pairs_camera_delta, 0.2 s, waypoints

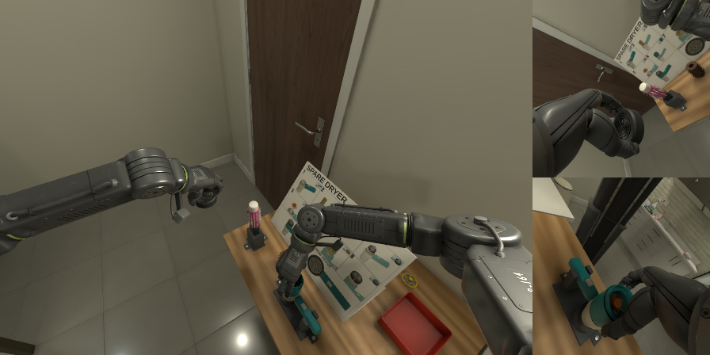R 72 287 596, 0 72 69, -58 56 -59, 65, tips 13 1 105, 20 78 105, 5 78 105, -8 34 55, -18 32 50. L -157 47 552, -22 51 83, -73 47 -49, 52, tips 13 -7 105, 20 -71 105, 5 -72 106, -8 -36 47, -18 -35 42. Base. Camera 758, 0 -72 -69

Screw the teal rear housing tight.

R: position x=+0 y=-1 z=+1 grip=-9 thumb thumb_x=+0 thumb_y=+5 thumb_z=+0 index index_x=-1 index_y=-5 index_z=+0 middle middle_x=+0 middle_y=-5 middle_z=+0 ring ring_x=+0 ring_y=+0 ring_z=+0 little little_x=+0 little_y=+0 little_z=-1 | L: position x=+0 y=+0 z=+0 rotation rx=-0.2 ry=+0.8 rz=+0.2 grip=-15 thumb thumb_x=+1 thumb_y=-20 thumb_z=-2 index index_x=-1 index_y=+9 index_z=+0 middle middle_x=+0 middle_y=+9 middle_z=-1 ring ring_x=+0 ring_y=+0 ring_z=+0 little little_x=+1 little_y=+1 little_z=+1 | base forward=+0 left=+0 turn_left=+0.1
